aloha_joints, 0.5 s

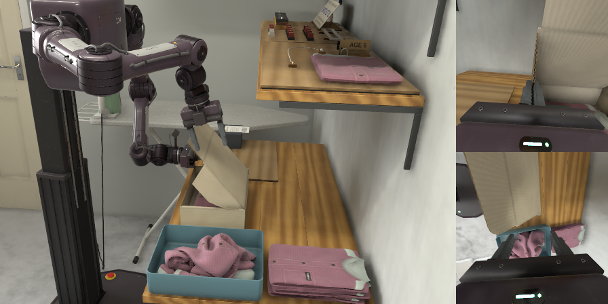R joints 83 42 -85 111 -84 -18 59, 484 -132 306, 26 5 -96, 96 12 27, 74. L joints 0 21 -76 73 83 1 37, 429 147 137, 99 13 4, 13 -99 0, 2. Torso joints 922. Base. Camera 775 -1262 798, -19 89 -41, 98 22 2
[0.008, 0.366, -1.320, 1.276, 1.455, 0.020, 0.651, 0.02, 1.441, 0.739, -1.478, 1.939, -1.458, -0.320, 1.038, 0.67, 0.922, 0.000, 0.000, 0.000]

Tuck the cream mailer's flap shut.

[0.009, 0.361, -1.319, 1.268, 1.461, 0.026, 0.655, 0.00, 1.796, 0.306, -1.827, 1.879, -1.288, -0.116, 1.429, 0.67, 0.921, 0.000, 0.000, 0.000]
